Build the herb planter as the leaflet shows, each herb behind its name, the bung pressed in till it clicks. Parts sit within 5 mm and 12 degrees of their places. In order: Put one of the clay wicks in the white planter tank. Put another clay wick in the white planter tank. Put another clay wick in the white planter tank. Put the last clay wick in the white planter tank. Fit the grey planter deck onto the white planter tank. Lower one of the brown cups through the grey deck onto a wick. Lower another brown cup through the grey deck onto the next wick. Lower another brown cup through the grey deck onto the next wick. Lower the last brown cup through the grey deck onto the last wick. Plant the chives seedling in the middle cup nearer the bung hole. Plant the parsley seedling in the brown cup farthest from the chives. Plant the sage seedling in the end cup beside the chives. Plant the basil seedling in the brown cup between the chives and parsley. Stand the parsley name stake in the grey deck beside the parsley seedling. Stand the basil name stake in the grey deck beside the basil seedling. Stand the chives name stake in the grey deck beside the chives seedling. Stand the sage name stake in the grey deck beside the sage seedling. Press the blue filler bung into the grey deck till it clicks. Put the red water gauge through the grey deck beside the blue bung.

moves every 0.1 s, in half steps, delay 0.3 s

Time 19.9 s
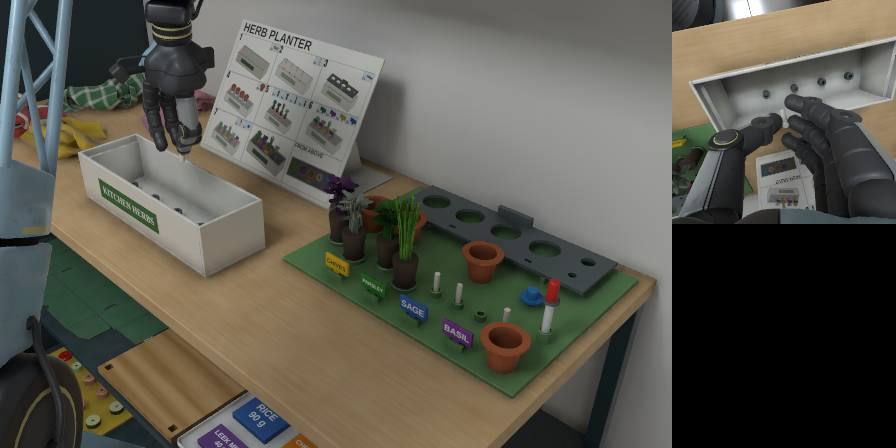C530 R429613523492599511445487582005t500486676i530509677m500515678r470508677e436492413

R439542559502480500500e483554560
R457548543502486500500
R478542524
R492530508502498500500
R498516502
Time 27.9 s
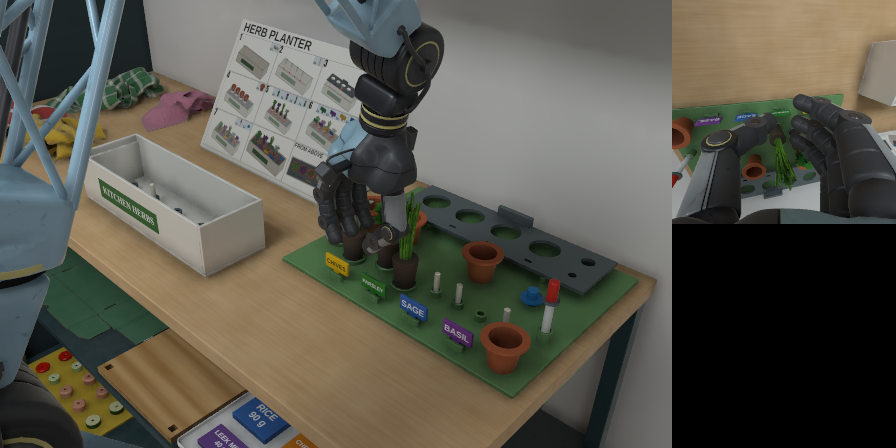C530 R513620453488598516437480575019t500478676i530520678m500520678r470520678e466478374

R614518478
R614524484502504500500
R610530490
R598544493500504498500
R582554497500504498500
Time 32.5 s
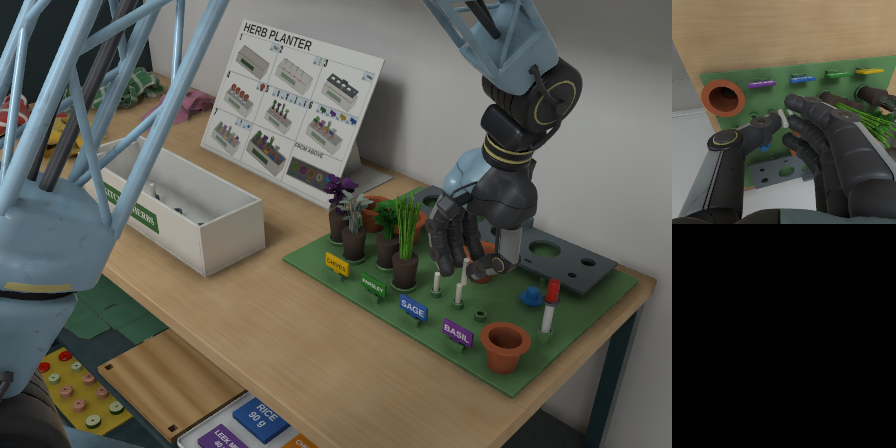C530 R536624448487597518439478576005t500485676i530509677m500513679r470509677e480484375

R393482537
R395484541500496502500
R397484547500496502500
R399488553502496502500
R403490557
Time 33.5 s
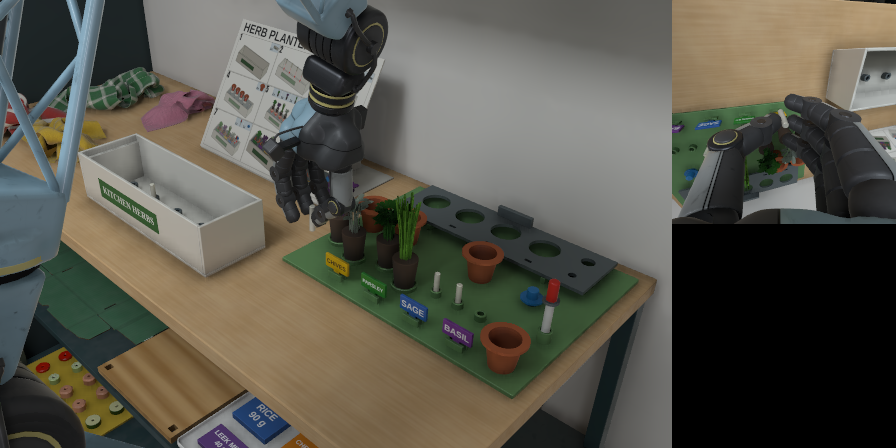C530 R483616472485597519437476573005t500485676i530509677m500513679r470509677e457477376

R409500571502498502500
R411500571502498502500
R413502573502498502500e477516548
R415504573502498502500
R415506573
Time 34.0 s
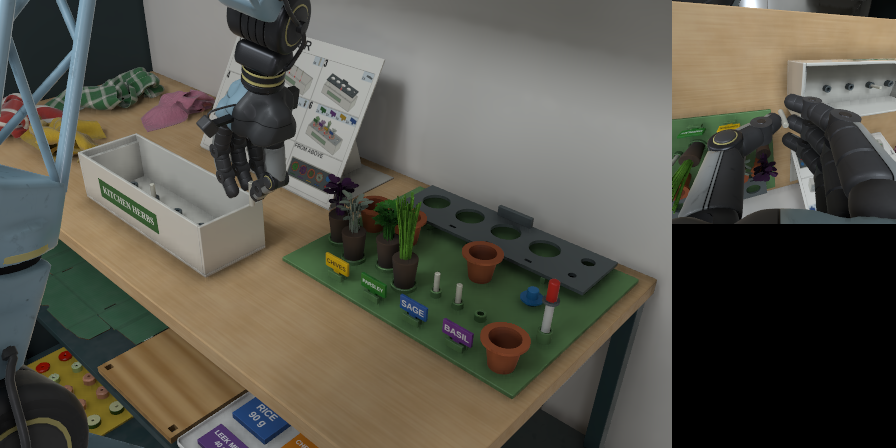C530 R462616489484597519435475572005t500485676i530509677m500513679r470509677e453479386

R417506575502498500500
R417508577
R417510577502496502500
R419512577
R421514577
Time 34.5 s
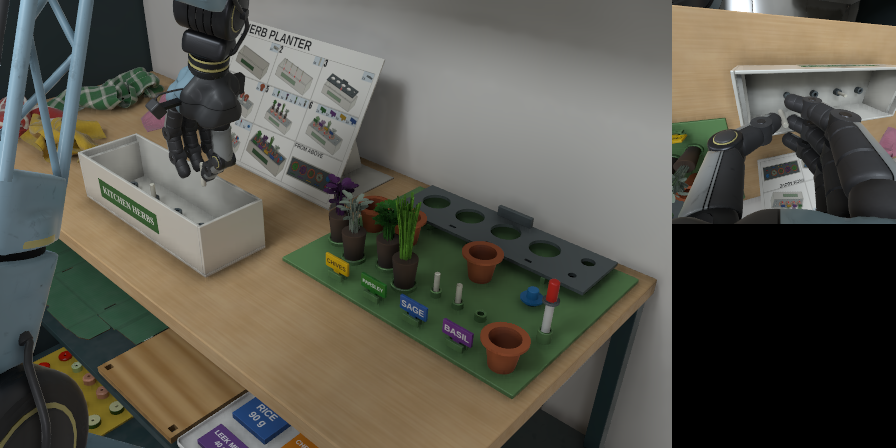C530 R438618510483597519434474571005t500485676i530509677m500513679r470509677e447485400

R421516579502498500500
R423518581
R429522583504498502500
R429524581
R431530581
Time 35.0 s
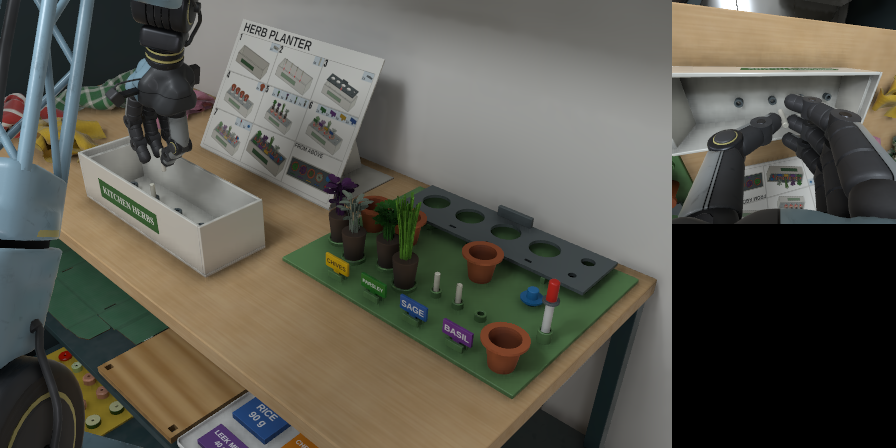C530 R420621529482597519433474569005t500485676i530509677m500513679r470509677e440495417

R433538579502498500500
R443550569
R457558557
R474552536
R488542516
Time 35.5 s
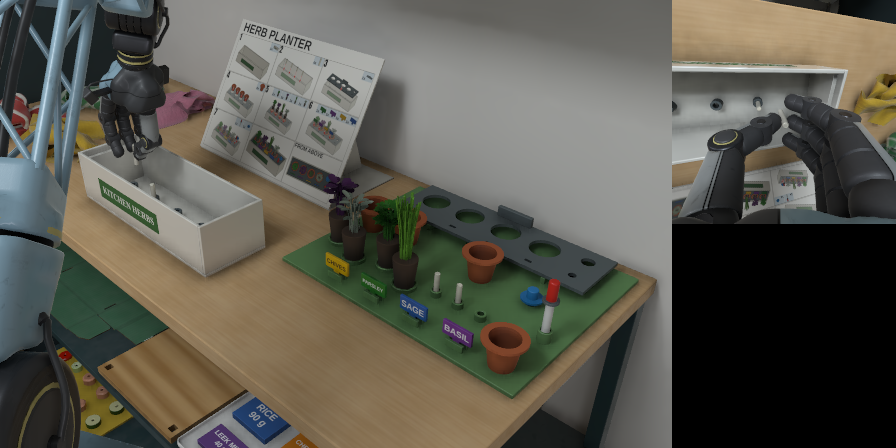C530 R402630549481596519432473568005t500485676i530509677m500513679r470509677e432512434

R500526504
R502514500
R502506500
hold
hold
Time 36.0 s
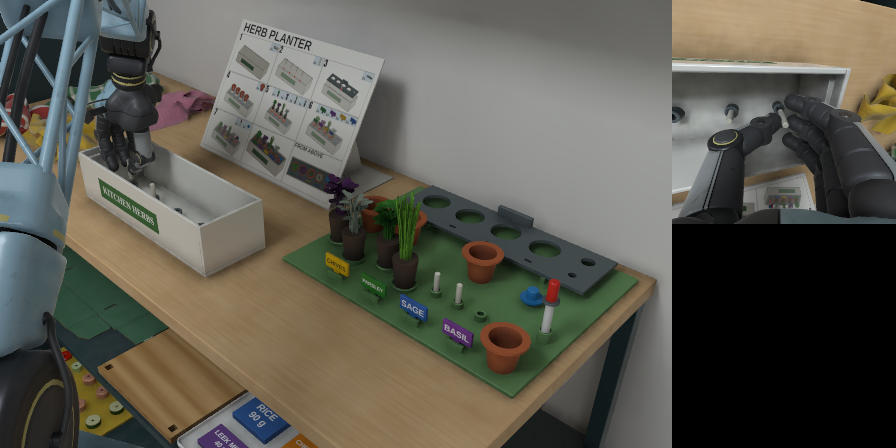C530 R398640555481596520432473568005t500485676i530509677m500513679r470509677e429519440

hold
R500506500
R502512502500500502500
R502516502
R502516502
R498514500
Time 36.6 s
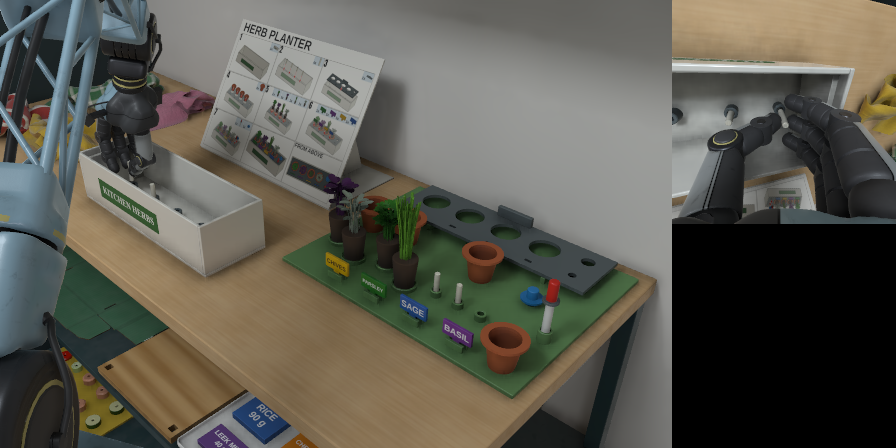C530 R398641555481596520432472568005t500485676i530509677m500513679r470509677e430520441

R498512500
R500508498
R500506498t500503499m500495498
Rt500501500m500498500
Rt500499500m500501500
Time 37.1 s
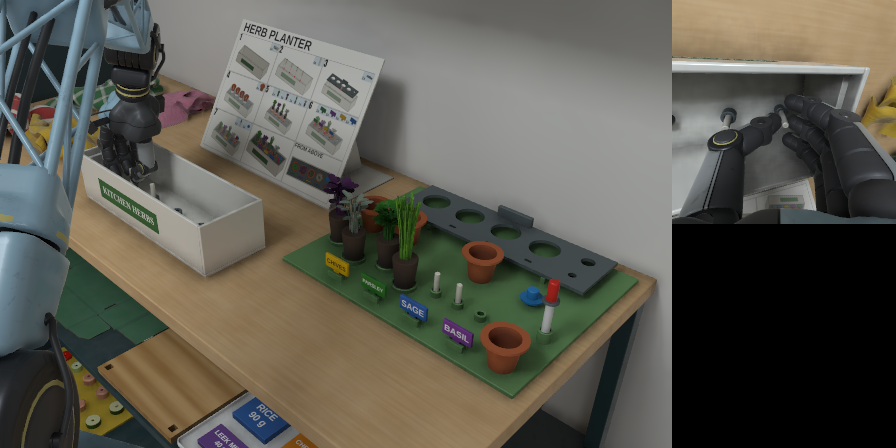C530 R399645555480596520432472568005t500485676i530509677m500513679r470509677e430522442

Ri500501500r500501500
Rt500499500i500502500m500501500r500502500
Rt500499500m500501500
Rt500497500i500504500m500503500r500504500
Rt500495499i500507500m500505499r500507500
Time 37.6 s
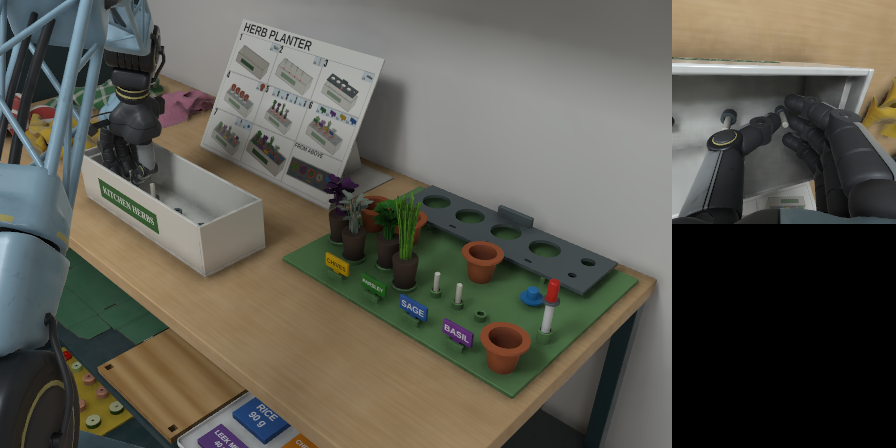C530 R399645555480596520432472568008t500483676i530510677m500515679r470510677e430522442

Rt500496500m500503499
Rt500498500i500505501r500505501
hold
hold
R500486500
R500468500
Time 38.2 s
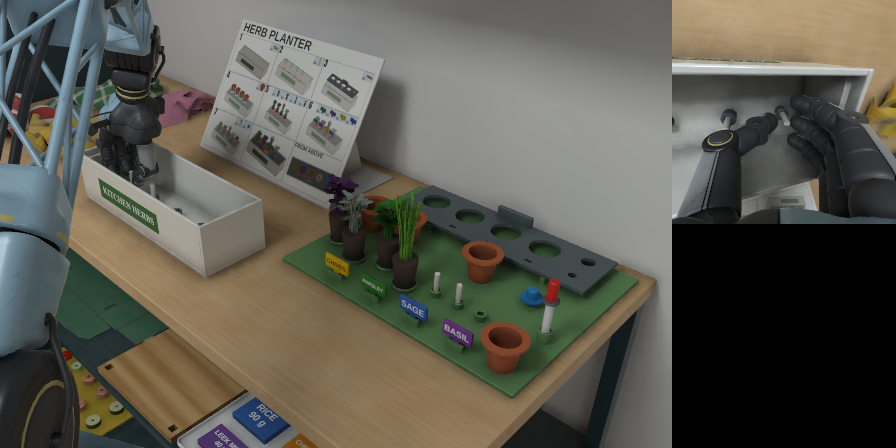C530 R399645555480596520432472568016t500479676i530517678m500518678r470517678e430522442

R502450500
R504440498
R516430488498506500500e496460470
R532422472498512500500
R555426455498520500500
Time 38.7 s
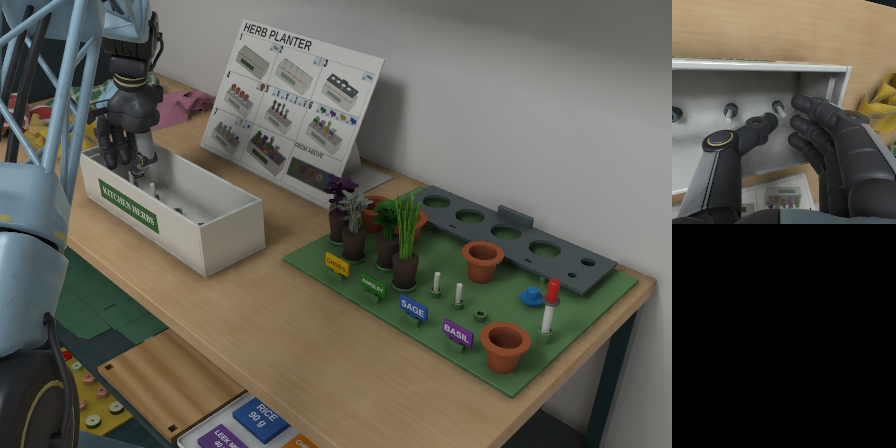C530 R399635555480596520433472568016t500479676i530518678m500518678r470518678e430518439

R573438445496526500500
R581452439496530500500
R583458437496532500500
R587464435496532500500
R589466435496534500500t500499500i500502500m500501500r500502500
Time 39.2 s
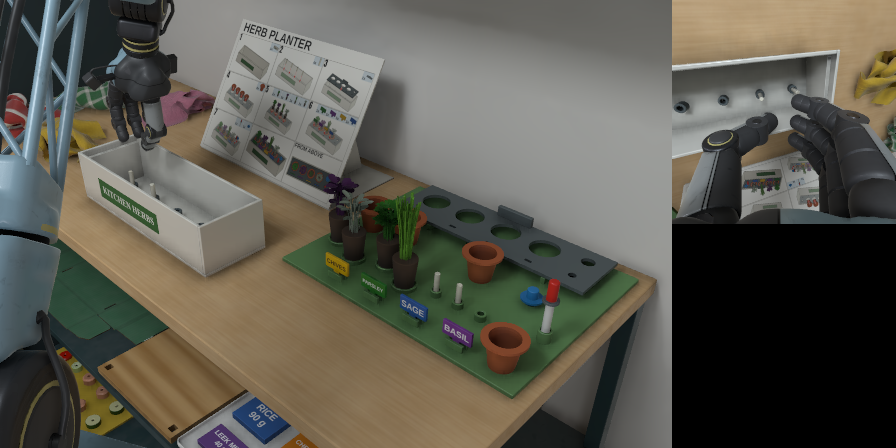C530 R415618542485596522449473582016t500479676i530518678m500518678r470518678e433502425

R589470437496534500500t500498500m500502500
R589472437496534500500i500502500r500502500
R591474437494532500500
R593476437494532500500
R593476437496534500500
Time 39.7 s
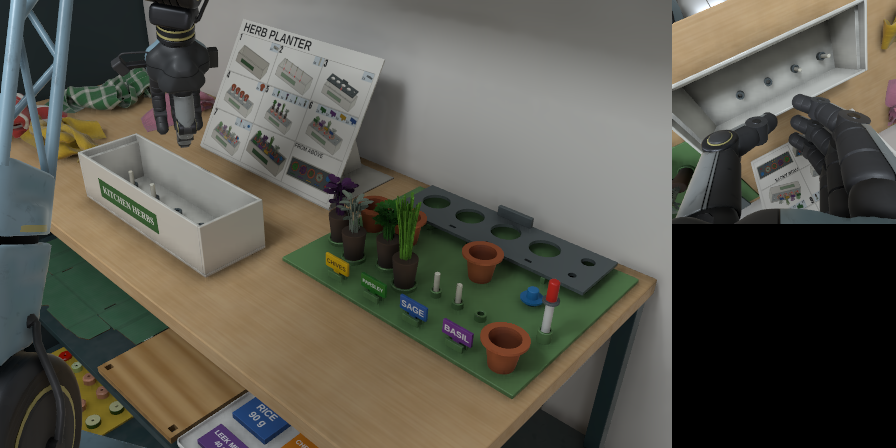C530 R436611527490597524473474593018t500478676i530519678m500520678r470519678e437489409

R591476437496534500500
R591478437496534502500
R593480439496536502500
R593482439496536502500
R593482439496536500500
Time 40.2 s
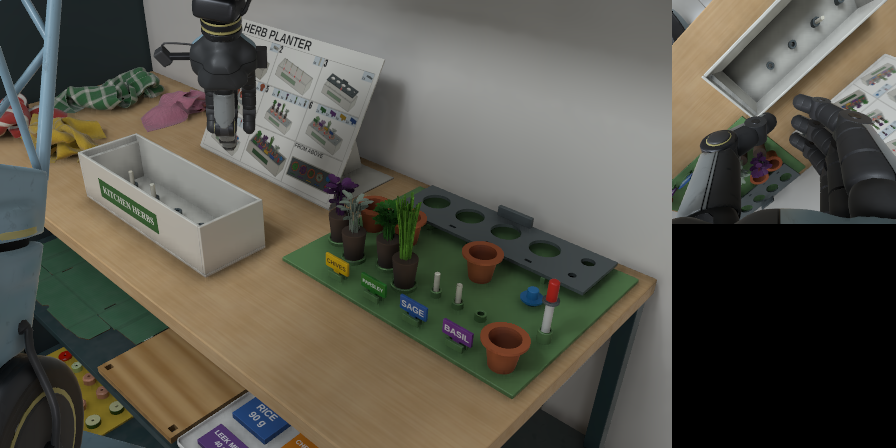C530 R460605510496597523503477597019t500478676i530520678m500520679r470520678e440482396

R593486439496536500500
R595486439498536502500
R597490439498536502500
R595492439498538502500
R593494441496538502500
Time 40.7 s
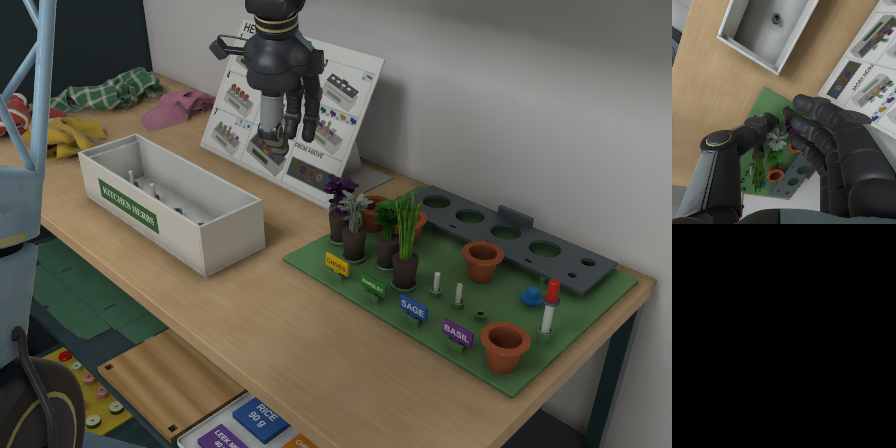C530 R484601494502598522534479592019t500478676i530520678m500520679r470520678e442478386

R593498441498538502500
R593504443498538502500e510502498
R589510445498538502500
R585514451498540502500
R583522453498540502500
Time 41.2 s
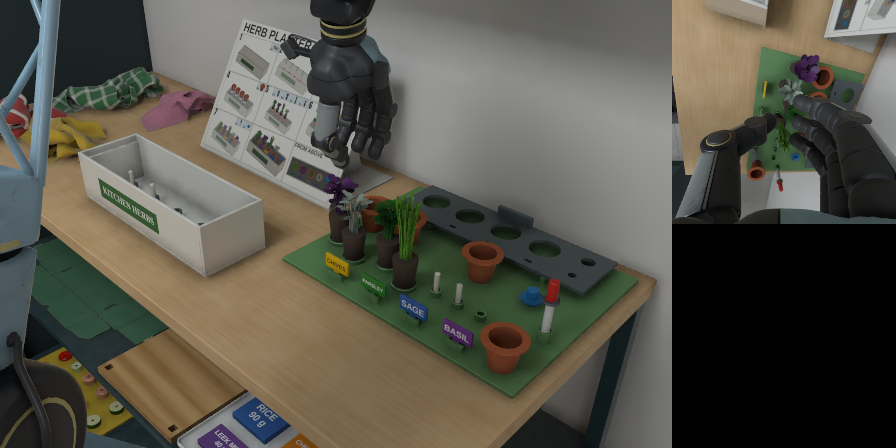C530 R509600479506598519564482575019t500478676i530520678m500520679r470520678e446477383

R579532457500538502500
R573542461500538502500
R564554465500540502500
R560566471500540502500
R552580477500538502500
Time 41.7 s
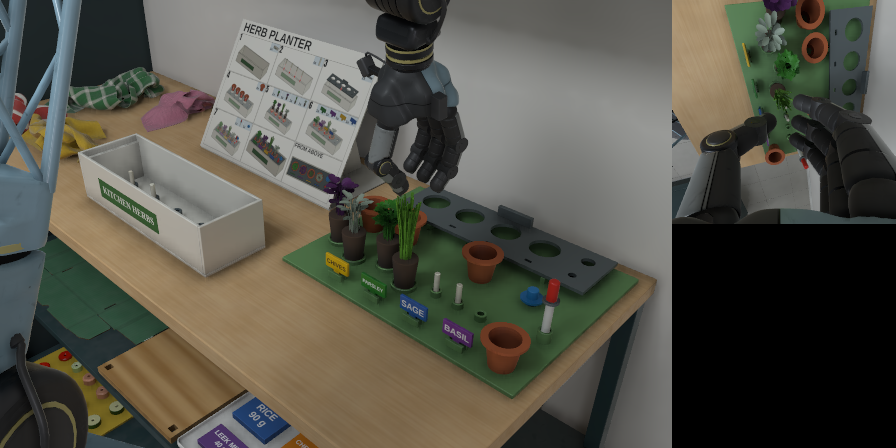C530 R530607467509598515586484548019t500478676i530520678m500520679r470520678e452479387

R546592481500536502500
R534594486500528502500
R524590492500522500500
R514570496500512500500
R504548498500506500500
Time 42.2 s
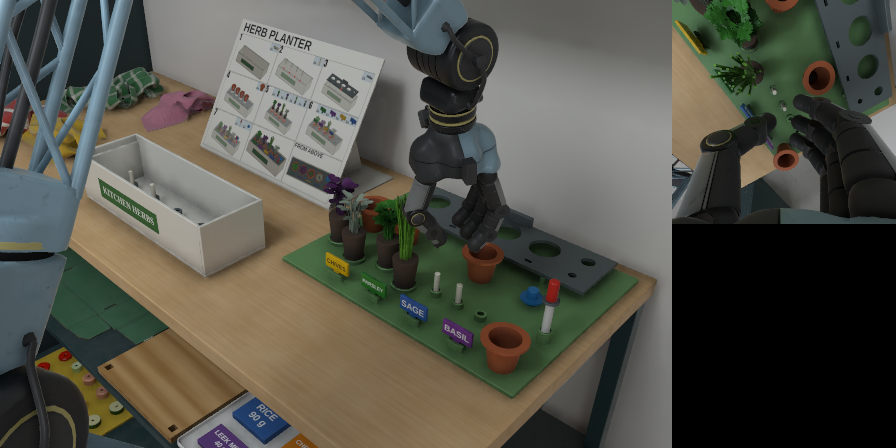C530 R543628461511599512598487518019t500478676i530520678m500520679r470520678e461488400

R500526498
R500514498502500498500
hold
hold
hold
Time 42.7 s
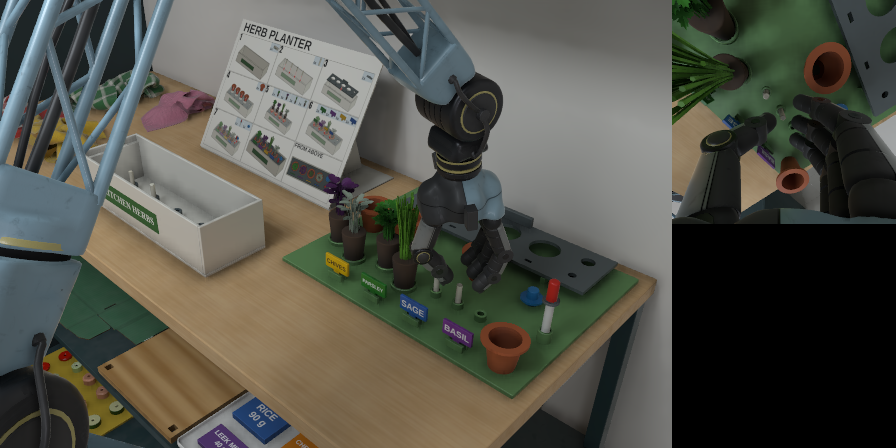C530 R545639460512599511598487512019t500478676i530520678m500520679r470520678e465493406

hold
R500510498
R500518494t500502500i500498500m500498500r500498500
R500526496t500504499m500498499
R500526498t500502500
R500522500m500499500
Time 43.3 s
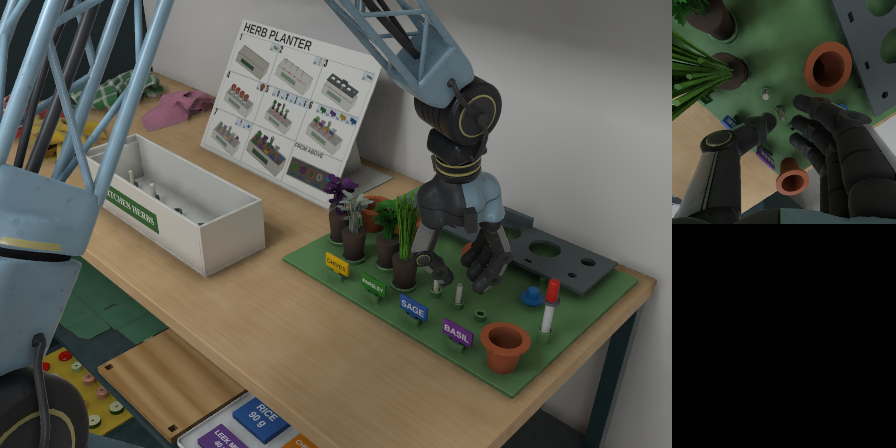C530 R545641459512599511598487512019t500478676i530520678m500520679r470520678e466494406

R500514500
R500506500
hold
hold
Rt500502500i500498500m500498500r500498500
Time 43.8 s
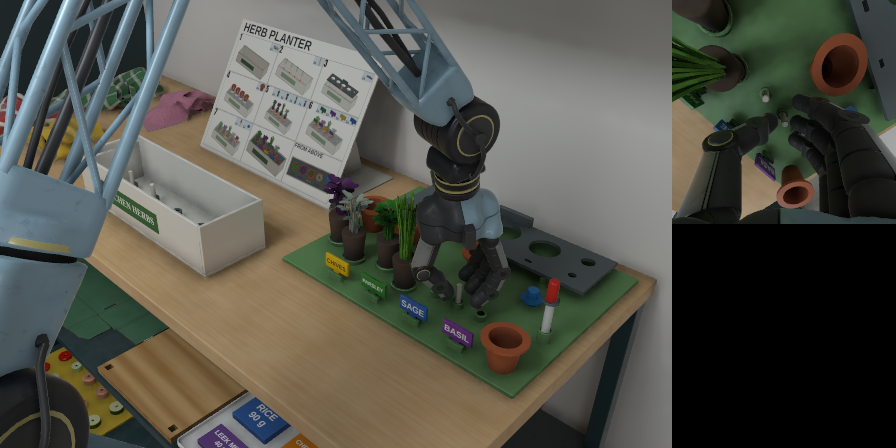C530 R545646459512599511598487512016t500480676i530518678m500518678r470518678e468495408

Rt500506500i500495500m500494500r500495500
Ri500495500r500495500
Rt500506500i500495500m500494500r500495500
Rt500506500i500495500m500494500r500495500
Rt500500499i500495500m500499500r500495500
Ri500495500m500499499r500495500
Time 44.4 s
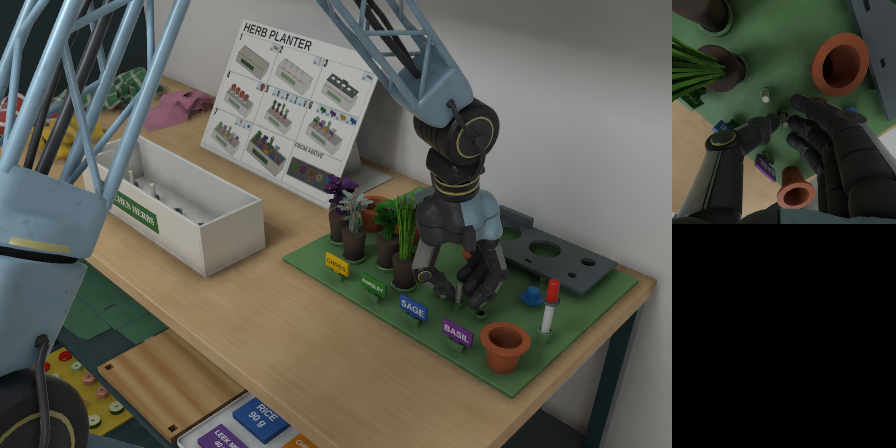C530 R545646459512599511598487512006t500484676i530513678m500514679r470513678e468495408

Rt500505498i500499499m500495498r500499499
Rt500507498
hold
hold
R500488500t500504499m500494498
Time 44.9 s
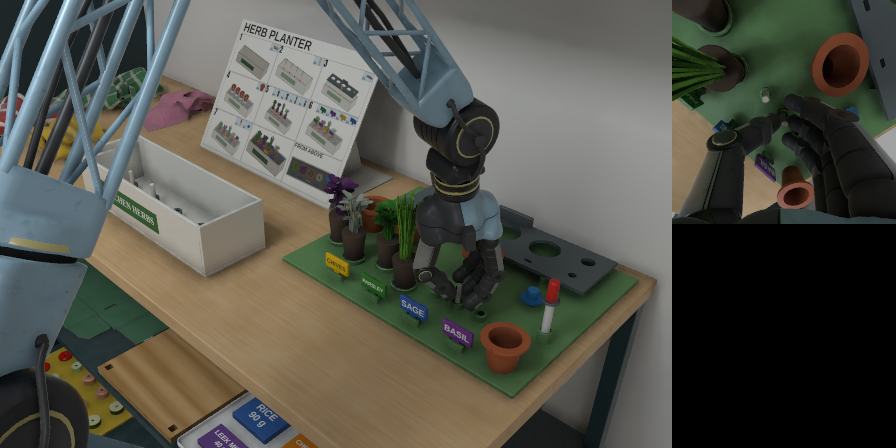C530 R545646459512599511598487512005t500485676i530508678m500514679r470508678e468495408

R500474498
R498458498
R492448496500502500500
R470440490500506500500
R448434481498512500500
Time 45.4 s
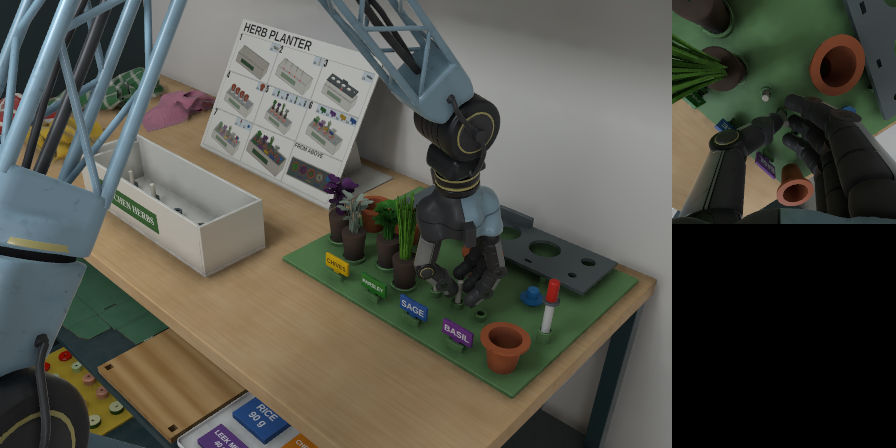C530 R545643459512599512598487512005t500486676i530509677m500514679r470509677e466493405

R422440475498518500500
R406452477498520500500
R396462485498522500500e431460447
R392468497498524500500e449464441
R394472511498524500500e463472445
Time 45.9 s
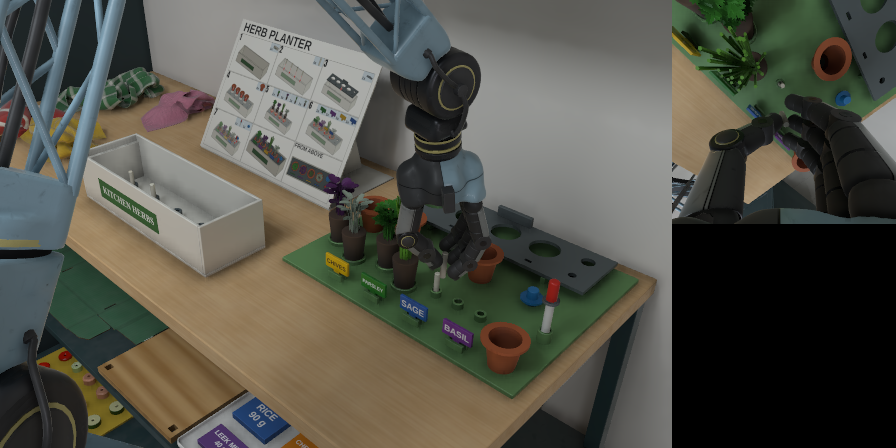C530 R530626454513599510599486500005t500486676i530509677m500514679r470509677e450483395

R394476525498522500500e461482463
R395478539498520500500
R397480549498520502500
R401484555498520502500
R405486559498520500500
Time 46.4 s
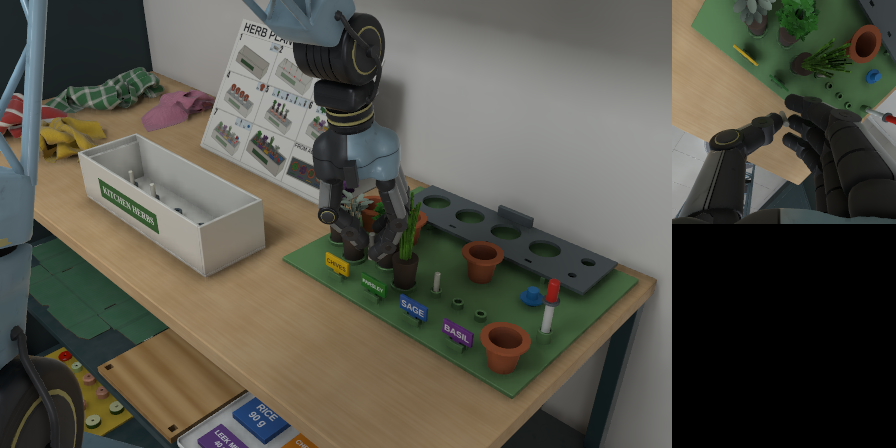C530 R505620457516598507597486482005t500486676i530509677m500514679r470509677e438476383

R407488565498518500500
R407490567500518502500
R411494569500518502500
R413496569500516500500
R413502573500516500500
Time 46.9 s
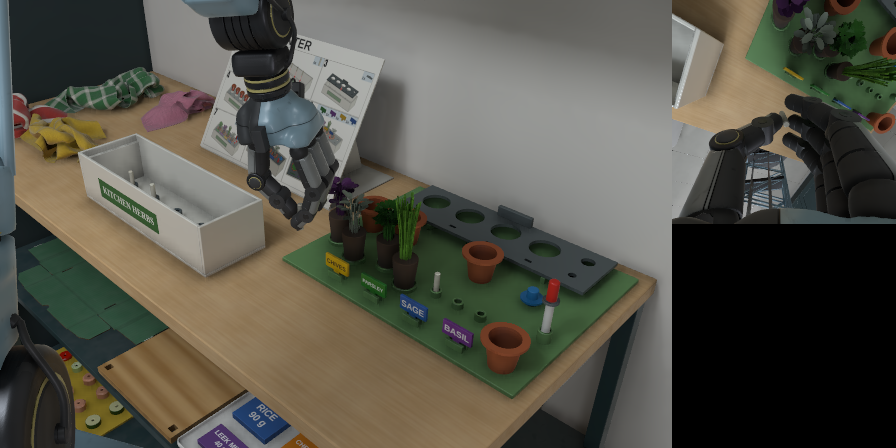C530 R480615472517598503593485465005t500486676i530509677m500514679r470509677e427478388

R415504575500516500500
R419508575500518500500
R419512577500518500500
R421518577500516502500
R423524579500516502500
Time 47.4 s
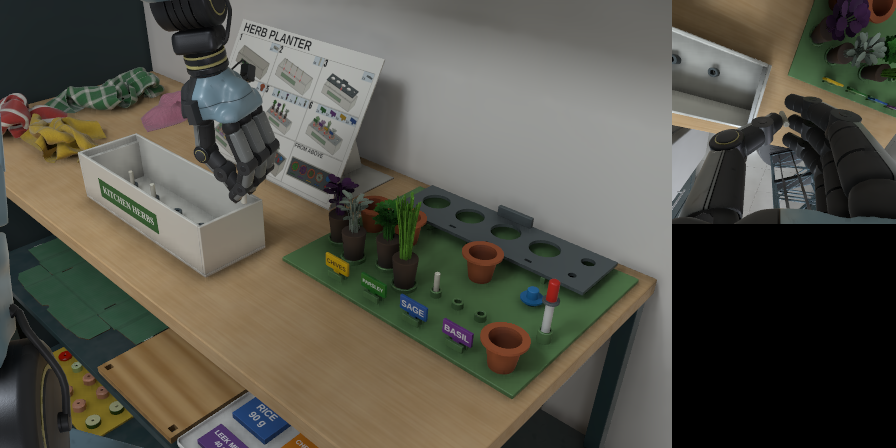C530 R458615491518598500586485451005t500486676i530509677m500514679r470509677e416485400

R429528581500516500500
R431534581500514500500
R435542579500514500500
R441548577502514500500
R451556567502512500500
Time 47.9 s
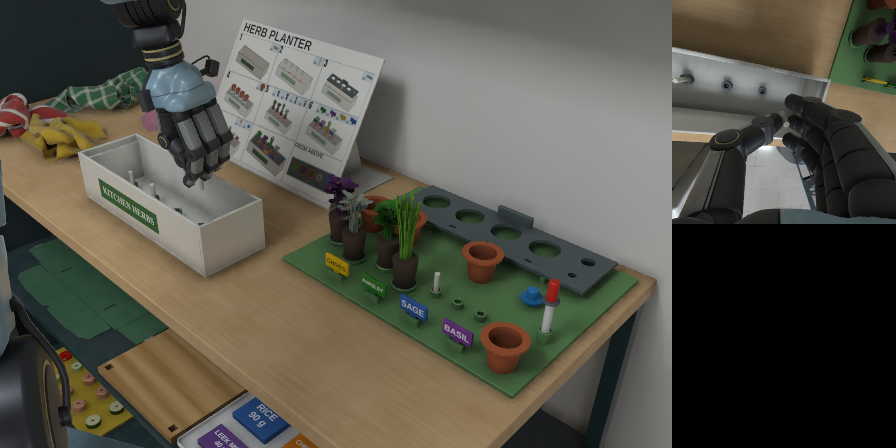C530 R436622513517598496577484438005t500486676i530509677m500514679r470509677e405498417

R461560551502510502500
R480552532502506502500m500493497
R492538516
R498524504
R500514500
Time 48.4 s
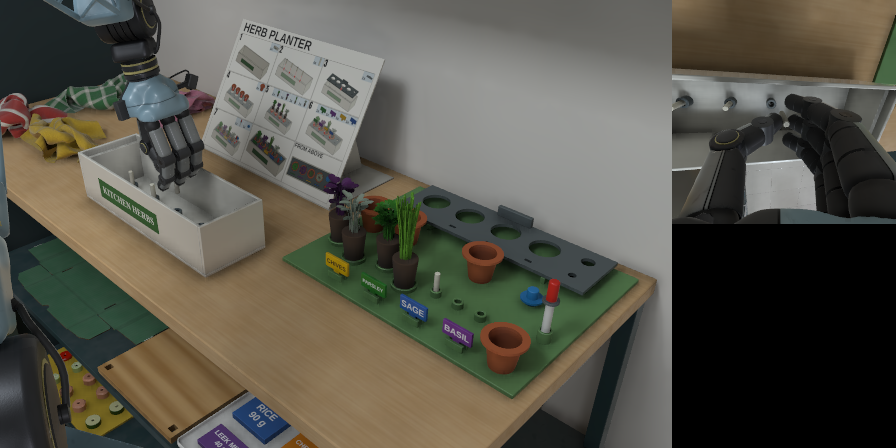C530 R425635528517598494570484430005t500486676i530509677m500514679r470509677e399514431

hold
hold
hold
hold
R500506496504500500500
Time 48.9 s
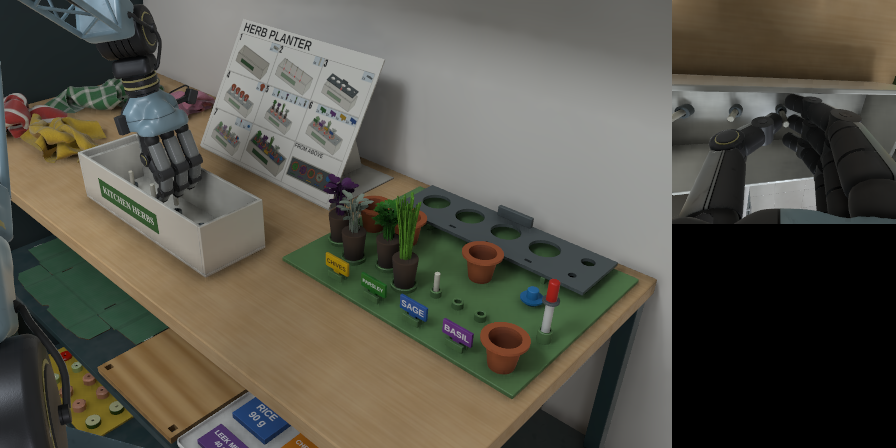C530 R424639530517598494570484430005t500486676i530509677m500514679r470509677e398516433

R498512494508500502500
R498516494
R500514498
R500516502
R500516502
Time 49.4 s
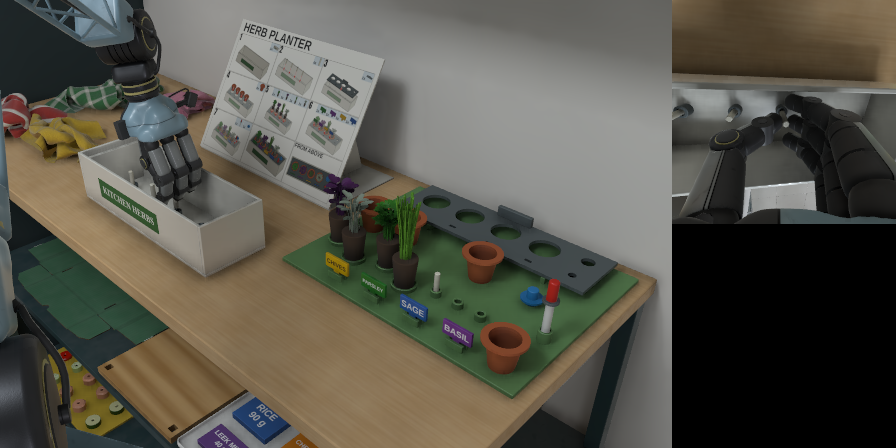C530 R424642529516599498570487430005t500486676i530509677m500514679r470509677e398515432

R502514500
R502510498t500503499m500495498
Rt500501500m500498500
Rt500499500m500501500
Ri500501500r500501500
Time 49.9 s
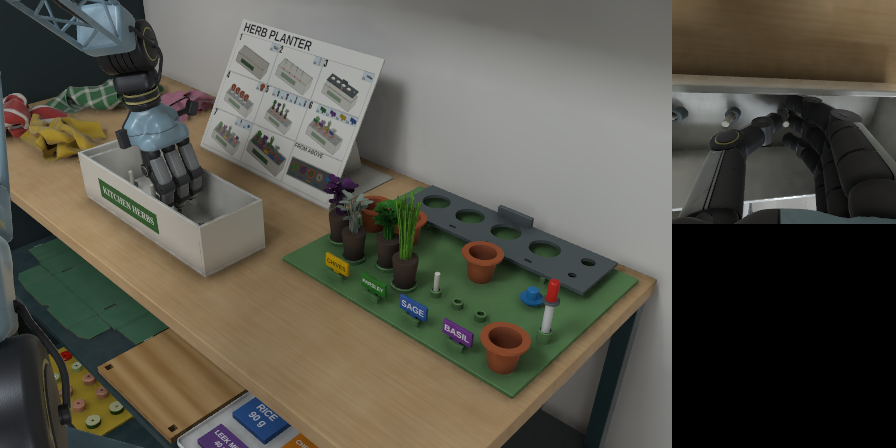C530 R424645529516599498570487430005t500486676i530509677m500514679r470509677e398516433

R500500500t500499500i500502500r500502500
Rt500499500m500501500
Rt500496500i500504500m500503500r500504500
Rt500494499i500506500m500505499r500506500
Rt500495499i500506500m500503499r500506500
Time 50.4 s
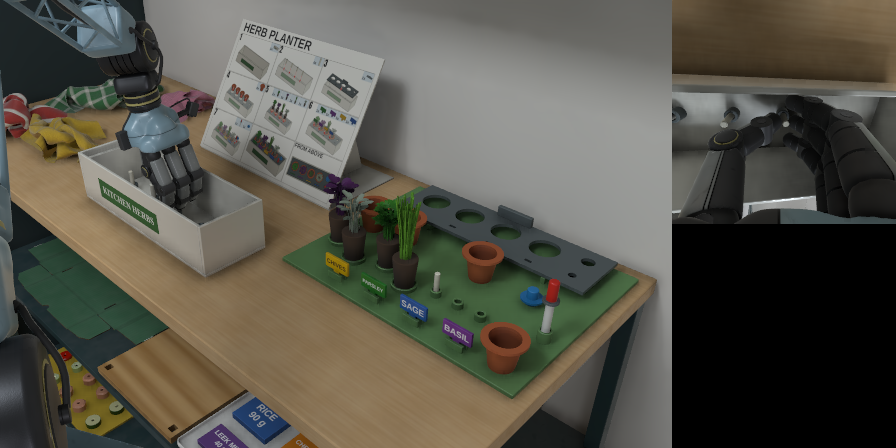C530 R424645529516599498570487430008t500484677i530511677m500516679r470511677e398516433

Rm500501499
Rt500499500i500503501r500503501
Rm500499500
Rm500499500
hold
hold
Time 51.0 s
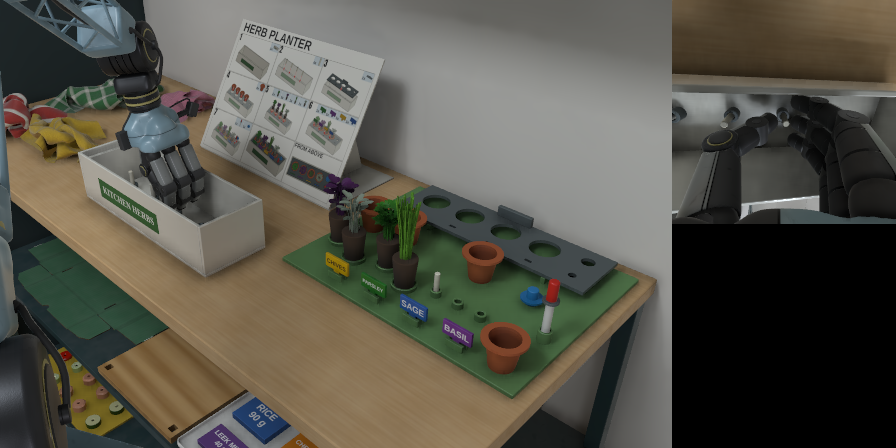C530 R424645529516599498570487430016t500479676i530518678m500518678r470518678e398516433

R500486500
R500470500
R500452500
R502442498
R514432488500502500500
R528432472500506502500
R551438453498510502500
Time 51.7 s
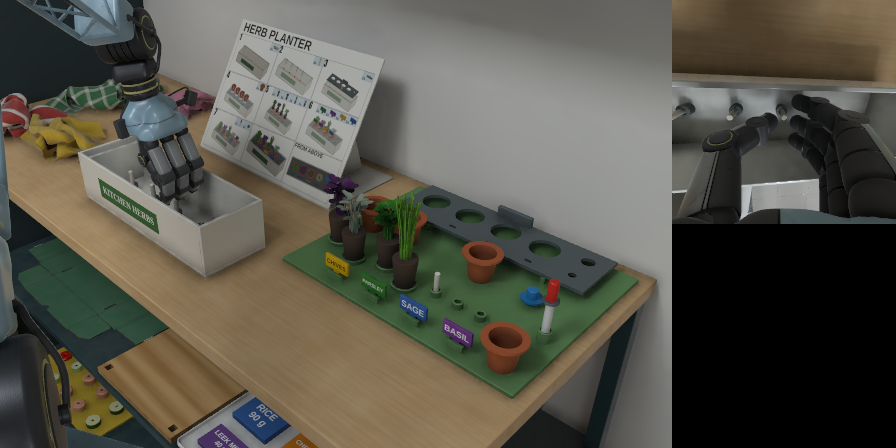C530 R424637529516599498570488430016t500479676i530518678m500518678r470518678e399512430

R569450437496512504500
R579462431496514504500
R581470429498516504500
R583476427498516504500
R583478427496514504500t500499500i500502500m500502500r500502500
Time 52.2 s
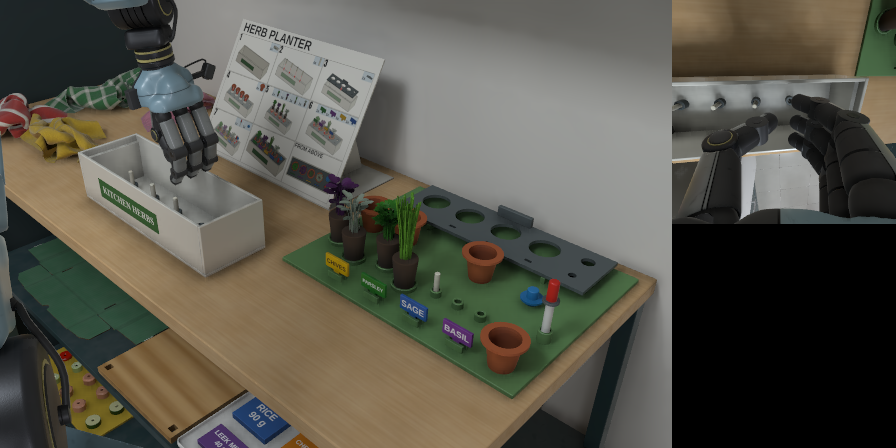C530 R437622516513599496564489424016t500479676i530518678m500518678r470518678e405500419

R585480427496514504500t500498500
R585482429496514504500
R587484429498516504500t500499500
R589484431498516506500
R589486433498516506500
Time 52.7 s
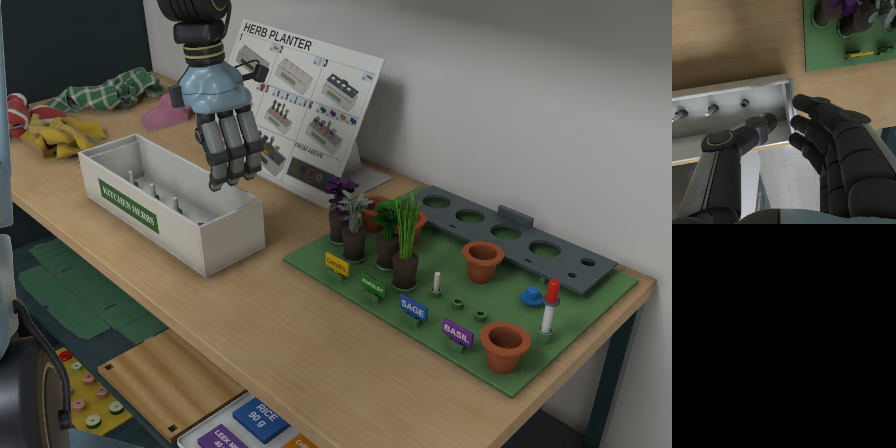C530 R459617497508599493554490416018t500478676i530520678m500520678r470520678e416490409

R589486433496516504500
R589490433496516504500
R591490433498516504500
R593492435498516506500
R593492437498516506500
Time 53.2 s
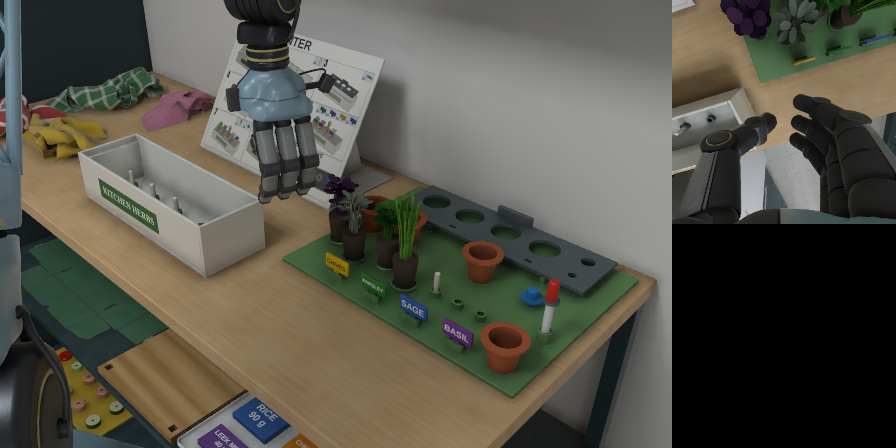C530 R481613479502600491542491410019t500478676i530520678m500520678r470520678e426485402

R595494439498516506500
R597496439498516506500
R597500441498518506500
R599506447498518506500
R603512455498520506500
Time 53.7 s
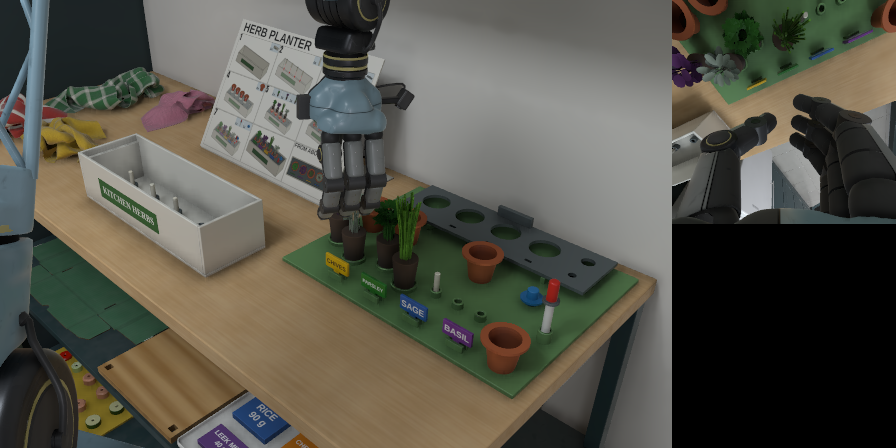C530 R508612461494599490527492404019t500478676i530520678m500520678r470520678e437484400

R604520469498520506500
R592532489496520508500
R574544513496520508500
R551558543496520508500
R531568560496516508500
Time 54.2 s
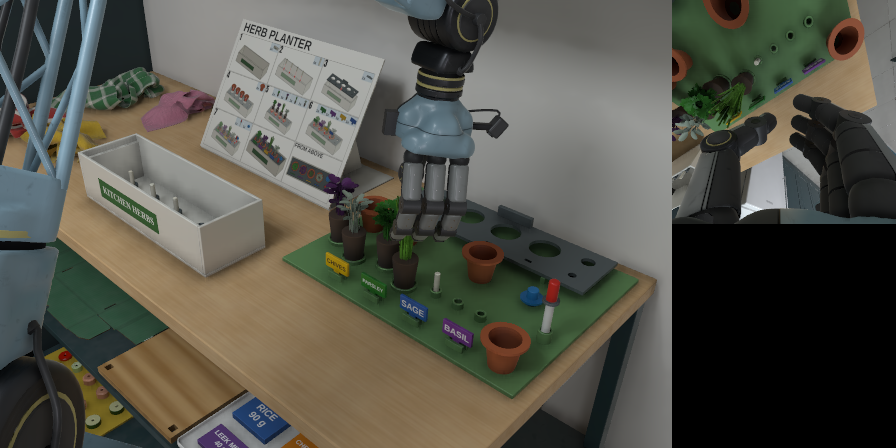C530 R531616453487599489512491401019t500478676i530520678m500520678r470520678e453492409

R513574560496512506500
R501574550498508504500
R496558530500504502500
R498540514
R500522504
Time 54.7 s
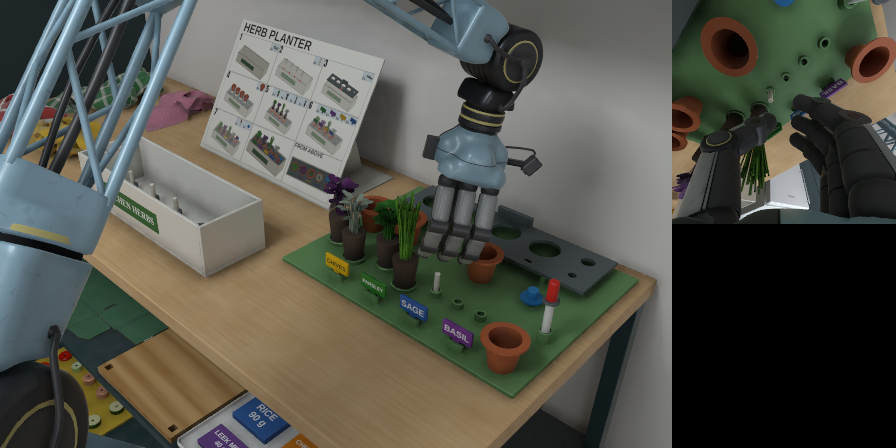C530 R538633466479597487499487401019t500478676i530520678m500520678r470520678e465510425

R498514500
hold
hold
hold
hold
